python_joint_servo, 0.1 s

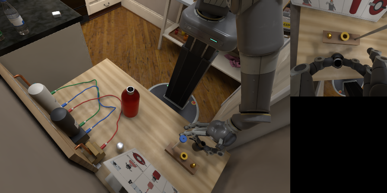R joints -20 63 34 109 102 -57 47, 469 319 94, 34 -17 -92, -3 -98 17, 21, tips 0 -26 157, 30 94 176, 0 18 159, -30 95 176. Torso joints 948. Camera 816 195 792, -46 -29 -84, -63 77 8
arm.servo_j([-0.354, 1.106, 0.588, 1.907, 1.784, -1.002, 0.825])
arm.gripper.move(0.021)
arm.move_thumb(0.000, -0.026, 0.157)
arm.move_index(0.030, 0.094, 0.176)
arm.move_middle(0.000, 0.018, 0.159)
arm.move_ring(-0.030, 0.095, 0.176)
torso.move(0.948)

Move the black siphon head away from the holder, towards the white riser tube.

arm.servo_j([-0.323, 1.076, 0.569, 2.005, 1.714, -0.978, 0.891])
arm.gripper.move(0.007)
arm.move_thumb(0.000, -0.020, 0.155)
arm.move_index(0.030, 0.095, 0.176)
arm.move_middle(0.000, 0.008, 0.154)
